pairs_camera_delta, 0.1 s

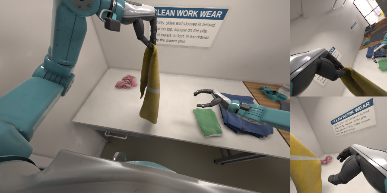R 291 16 533, -89 19 42, 7 -84 54, 60, tips 15 9 124, 21 84 125, 4 84 126. L 23 -194 345, 34 39 86, -73 69 -2, 0, tips 18 -34 125, 22 -50 126, 5 -48 126. Base. Head 10 50. Camera 1534, 0 -64 -77

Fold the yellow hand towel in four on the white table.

R: position x=+1 y=+4 z=+7 rotation rx=-0.8 ry=-1.3 rz=-0.1 thumb thumb_x=+0 thumb_y=+0 thumb_z=+0 index index_x=+0 index_y=-1 index_z=+0 middle middle_x=+0 middle_y=+0 middle_z=+0 | L: position x=+7 y=+4 z=-4 rotation rx=-0.1 ry=+3.5 rz=+4.1 thumb thumb_x=+2 thumb_y=-38 thumb_z=-19 index index_x=-4 index_y=+27 index_z=-14 middle middle_x=+0 middle_y=+14 middle_z=-8
